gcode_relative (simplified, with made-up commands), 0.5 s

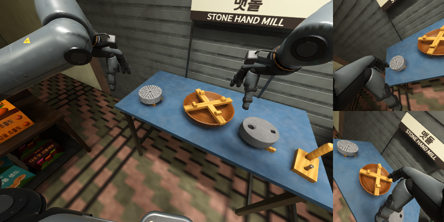R 484 -184 1131, 1 0 -100, 100 0 1, 96, tips 17 -13 122, 29 106 124, 6 107 125, -18 107 121. L 498 238 1143, 1 0 -100, -100 0 -1, 96, tips 17 13 122, 29 -106 123, 6 -107 125, -18 -107 121. Base. Camera 125 11 1376, 70 10 -71, 14 -99 0

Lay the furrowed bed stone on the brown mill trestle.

M100 (base) 105.6 1.5 1.4
